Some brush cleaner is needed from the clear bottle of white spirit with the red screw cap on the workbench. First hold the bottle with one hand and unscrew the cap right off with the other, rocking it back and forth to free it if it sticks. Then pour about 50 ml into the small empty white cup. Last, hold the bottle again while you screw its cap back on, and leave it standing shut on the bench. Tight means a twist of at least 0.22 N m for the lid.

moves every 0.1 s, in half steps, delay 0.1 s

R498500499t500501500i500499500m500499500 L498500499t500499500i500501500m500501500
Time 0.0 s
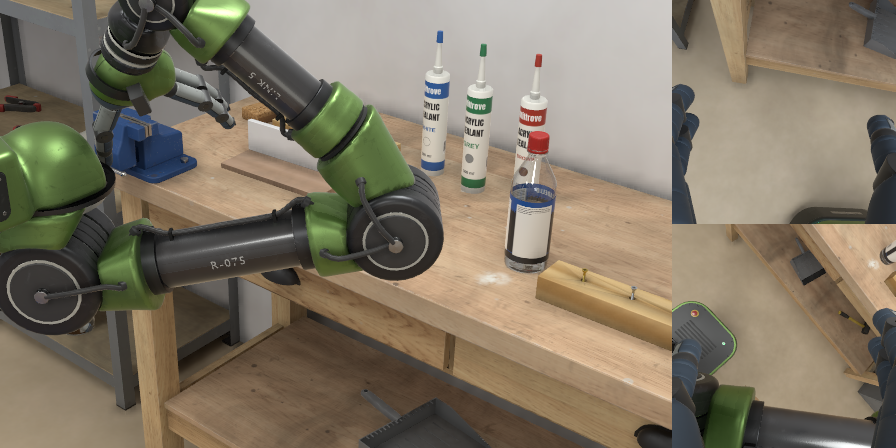C528 R450617526515582556593468521126t500425646i512574647m488574647e516629497 L364777676549574547579486440126t500575645i512426647m488426647e336739575

R502500501498498503500t500509500i500495500m500495500 L503498499503504499500t500491500i500509500m500509500
R508502503495494511500t500505500 L509496501507510497500t500488500i500512500m500512500
R520506509485488526500t500504500i500496500m500496500 L524490507518524495500t500489500i500511500m500511500
R537512520472480544500t500504500i500496500m500496500 L541484511529538493500t500489500i500511500m500511500
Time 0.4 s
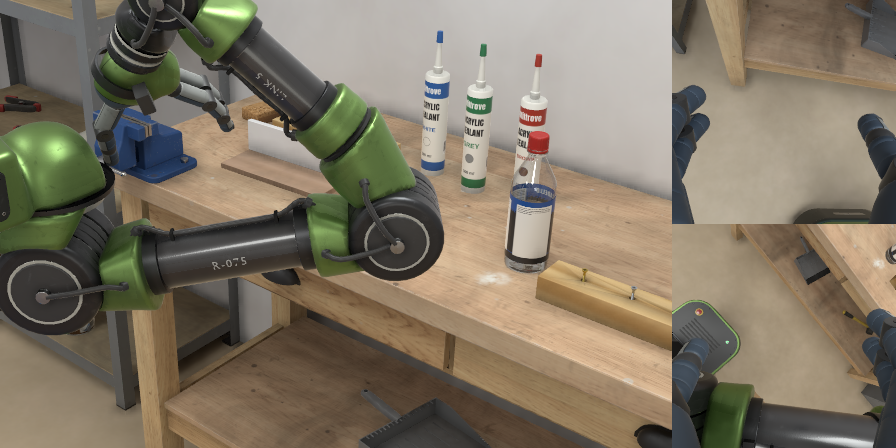C528 R451617526508584554594475525120t500431646i512568647m488568647e516633503 L365776676552571547575488435110t500564646i512437647m488437647e336739576

R551520532457470556500t500504500i500496500m500496500 L555476511540550491500t500489500i500511500m500511500
R559524545447464560500t500504501i500497501m500497501 L564472510546554485500t500489500i500511500m500511500
R562526552438458559500t500518502i500486502m500486502 L566468506550554483500t500489500i500511500m500511500
R563528557431456555500t500505501i500497501m500497501 L567466502554552481500t500489500i500511500m500511500
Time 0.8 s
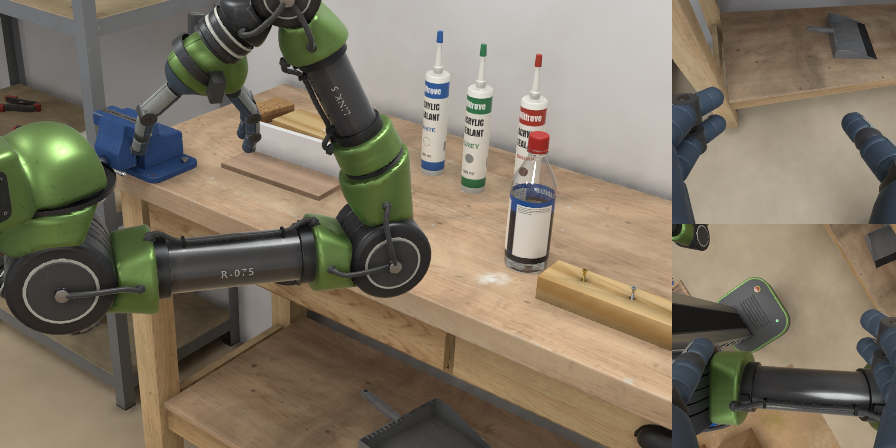C528 R461621532467591525588519544107t500438647i512563648m488563648e510658532 L377772678571555544551503414085t500551646i512450647m488450647e336738582

R562530562430452549500t500514501i500489501m500489501 L565466496556550482500t500489500i500511500m500511500
R563532567430452546500t500490498i500506498m500506498 L566466492557548481500t500496500i500503500m500503500
R564536570429450544500 L566464489558546482500t500481497i500515498m500515498
R566538574427448543500 L568460486560544480500t500497500i500503500m500503500
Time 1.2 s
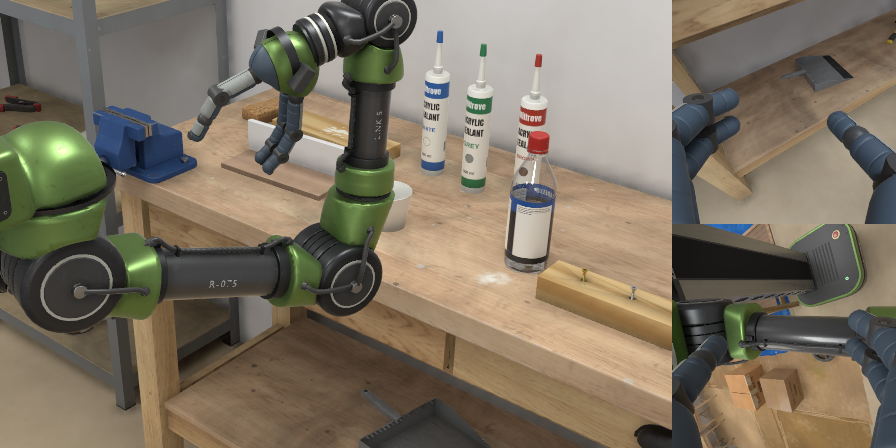C528 R470626541442579480564559549098t500443647i512558648m488558648e499673547 L387766677586534537529526408067t500543646i512458647m488458647e336738586

R567540575429448541500 L568460481561544481500t500481496i500516498m500516498
R569540576429448541500 L568456479563544482500t500505501i500497501m500497501
R572542576429448541500 L568454471567546483500
R577546575430446542500 L569452467569548484500
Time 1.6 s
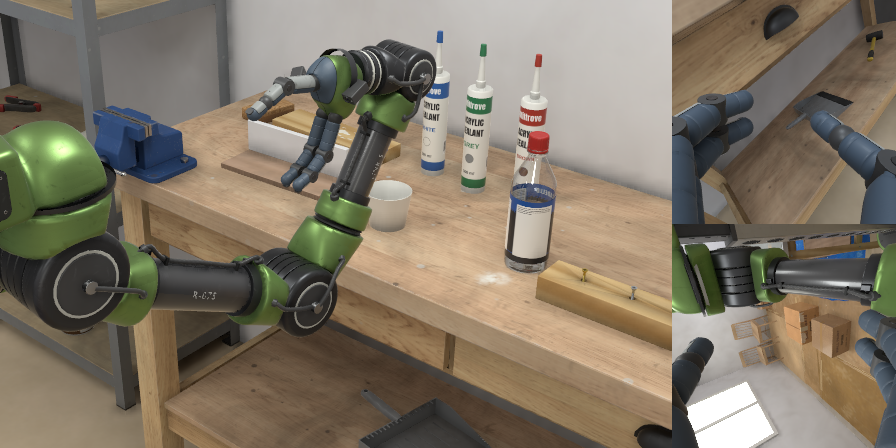C528 R483632553439543433530590531111t500435646i512563647m488563647e484688556 L400759673597513520510557418048t500532645i512467646m488467646e338737590

R584548576429446544500 L571450464569550484500i500497500m500497500
R589550575429446544500 L572448462571552485500t500502500
R594550576429446544500 L574446456572556486500
R600552578432446543500 L574442451576558489500
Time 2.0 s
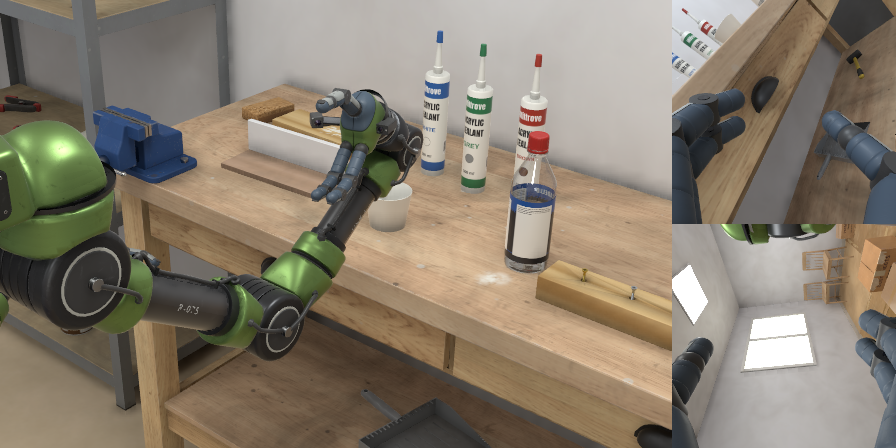C528 R500640568465487407496599488111t500435646i512564647m488564647e470702557 L414749665599499488495588453060t500539646i512462647m488462647e342735595

R604554578434444544500 L575442447577562490500
R606556579434444544500 L575440447577562490500
R606558582436444544500 L576440445576564491500
R605560584438444545500 L574438444575564493500
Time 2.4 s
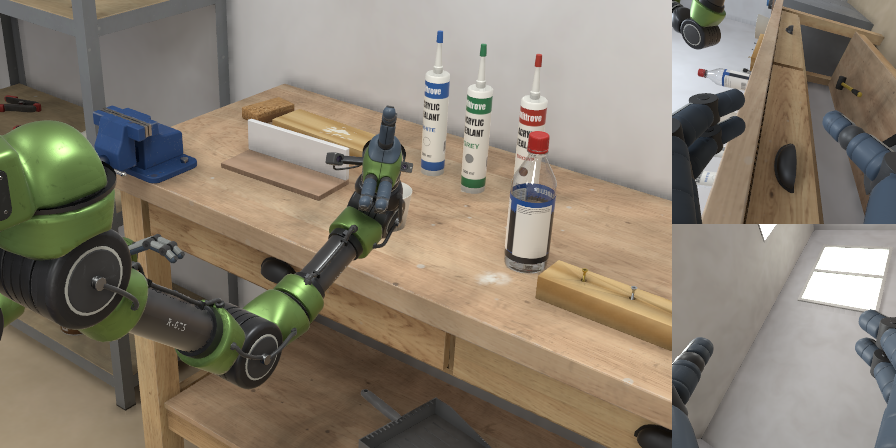C528 R520650583505447416482583446111t500435646i512564647m488564647e463711552 L427739655588507453493600501060t500539646i512462647m488462647e349732601

R603562587442442545500 L575438443575564496500
R599566589444442547500 L577438441575564496500
R591566591447442549500 L578436439578564495500
R584568593448444552500 L580434436578562495500
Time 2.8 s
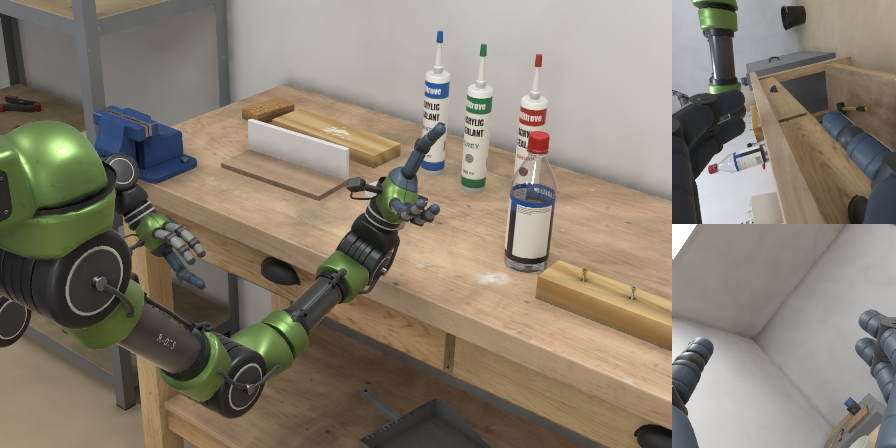C528 R538662600548431446486554417111t500435646i512564647m488564647e458719546 L440729644565532431506589546060t500539646i512462647m488462647e361728606

R575568592450444553500 L582434433579560494500
R566568591451444554500 L584436429579556494500
R558566585453446558500 L585438425581554492500
R551562581455450559500 L587438422583552489500
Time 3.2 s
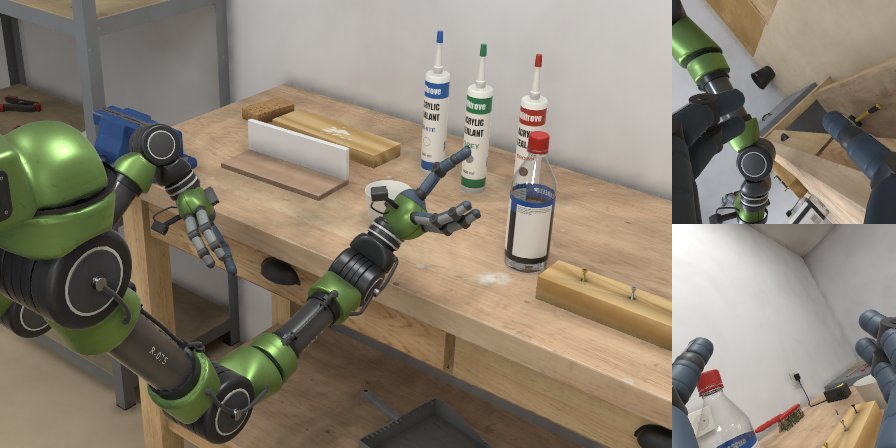C528 R552675618581443487504526404111t500435646i512564647m488564647e454724540 L454719632542563435531557576060t500539646i512462647m488462647e375723605

R542556570458456558500 L583444421581548488500
R538548555462464556500 L578452425577542487500
R533540544466470554500 L571460428573536485500
R531532536466474557500 L571464425577536482500
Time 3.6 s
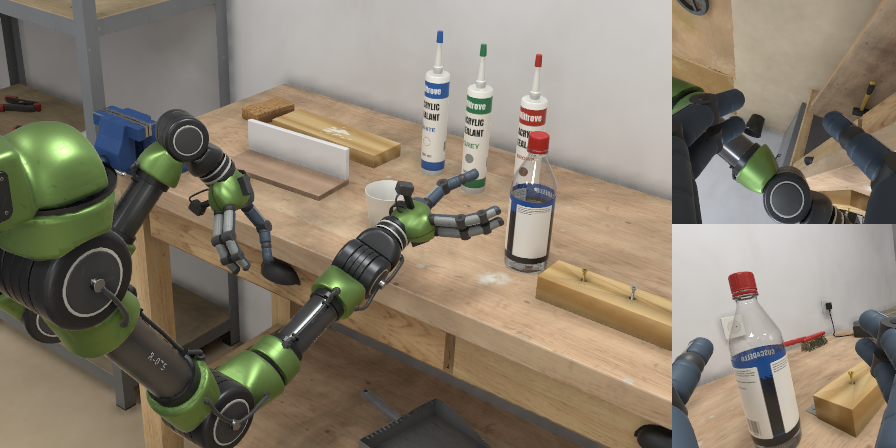C528 R559686629594471516520509402111t500435646i512564647m488564647e455724538 L466711621534584457554520582060t500539646i512462647m488462647e384721599

R530526530468474561500 L568466421582536479500
R529516522471478560500 L560470422582534479500
R526508515476482554500 L548474429576528481500
R520500509480488540500 L532482447559520485500
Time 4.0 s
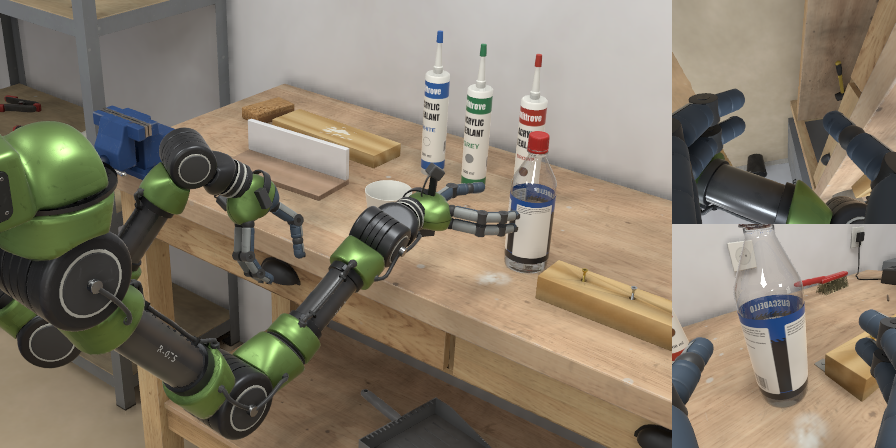C528 R565692635594513533533501405111t500435646i512564647m488564647e464718542 L479705607541591498571470564060t500539646i512462647m488462647e388723582

R512498503488492525500 L518488466540514488500
R504496501494496513500 L506494485
L501496496507504497500
R497496501499500502500
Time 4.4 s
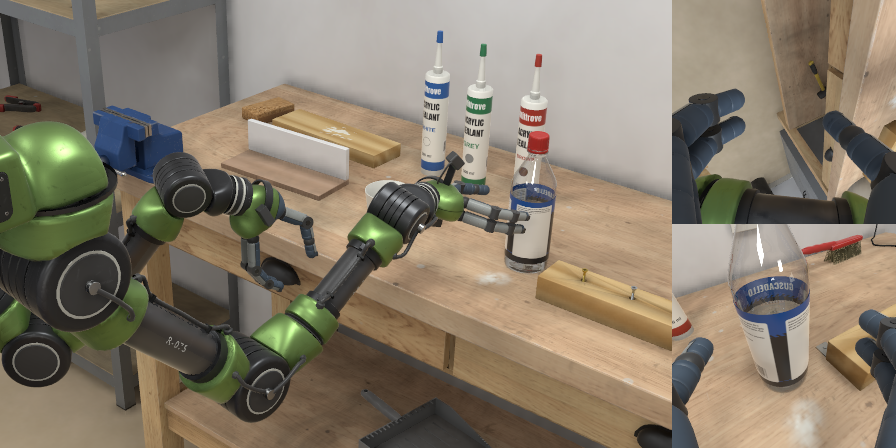C528 R567692635590525535536500407111t500435646i512564647m488564647e467715544 L482704603546588511573456553060t500539646i512462647m488462647e386725577

L498500499500500500500
hold
hold
R497496501
hold
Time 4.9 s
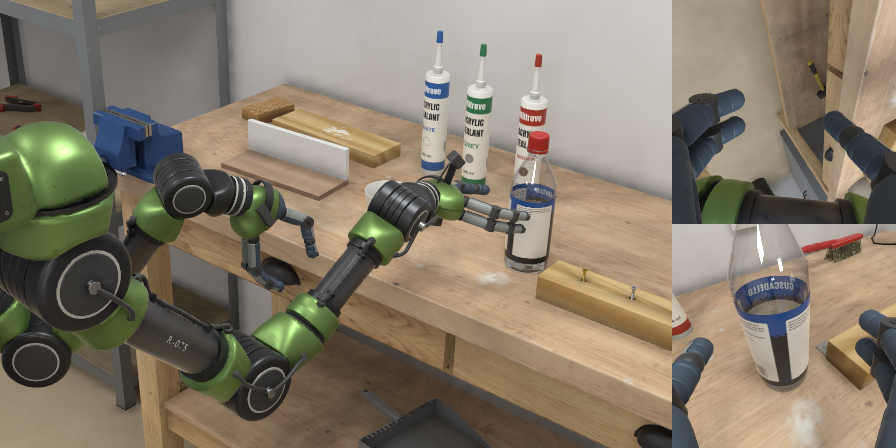C528 R567692636590526535536500407111t500435646i512564647m488564647e468714544 L482704603546588511573456553060t500539646i512462647m488462647e386725577

L496498499
hold
L494496498
L496498499
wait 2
R504506505503500492500t500504500i500495500m500495500
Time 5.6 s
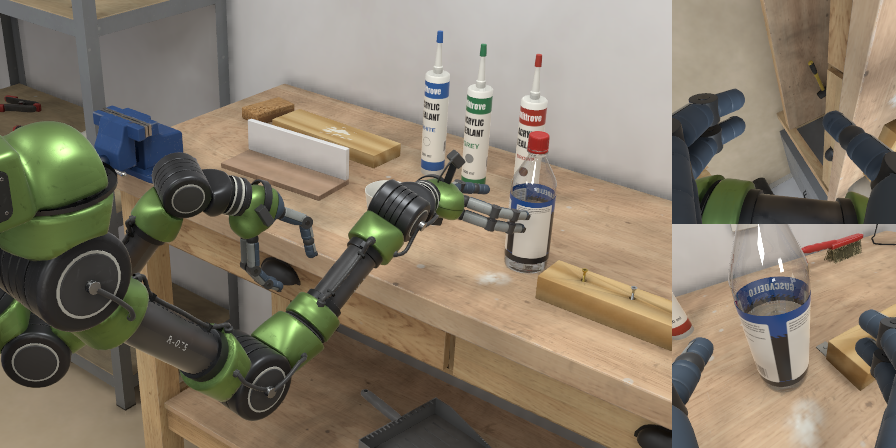C528 R567692636590526535536500407111t500435646i512564647m488564647e468714544 L482704603546588511573456553060t500539646i512462647m488462647e386725577

R515514513507500483500
R531528526511500473500t500504500i500495500m500495500
R548534535514500466500t500504500i500495500m500495500
R568532539513500470500t500504500i500495500m500495500
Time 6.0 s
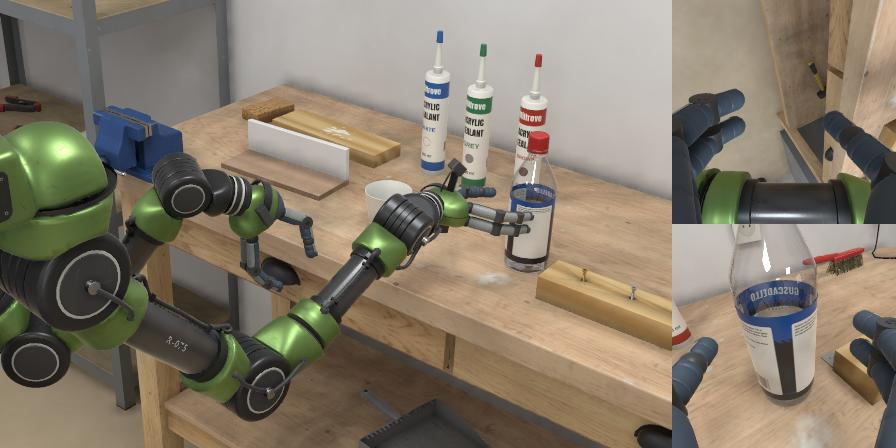C528 R572696640593512536536500407101t500440646i512558647m488558647e468714544 L482704603546588511573456553060t500539646i512462647m488462647e386725577

R582524539509500477500t500504500i500495500m500495500
R584512533506500487500t500504500i500495500m500495500
R576504527503500492500t500504500i500495500m500495500
R553498519t500504500i500495500m500495500
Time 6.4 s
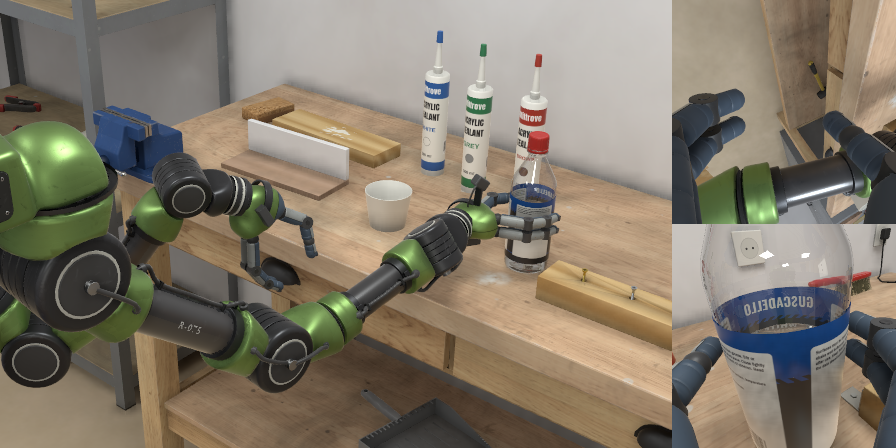C528 R587700646593501536536500407090t500445646i512552647m488552647e478702550 L482704603546588511573456553060t500539646i512462647m488462647e385725577

R531496511t500504500i500495500m500495500
R511496505t500504500i500495500m500495500
R502496501500500500500t500504500i500495500m500495500
Rt500504500i500495500m500495500
